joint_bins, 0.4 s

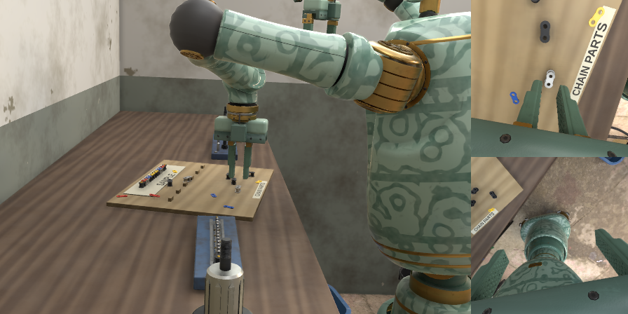R joints 142 33 -95 106 -92 120 -146, 395 -119 1171, 0 0 -100, 0 -100 0, 110. L joints 119 43 -118 124 117 -84 39, 411 181 904, 0 1 -100, -89 -45 0, 20. Torso joints 265. Camera -229 1091 1205, 57 -79 -23, -81 -59 5

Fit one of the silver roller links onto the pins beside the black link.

128 128 128 128 128 128 128 255 124 125 128 126 124 130 129 47 128
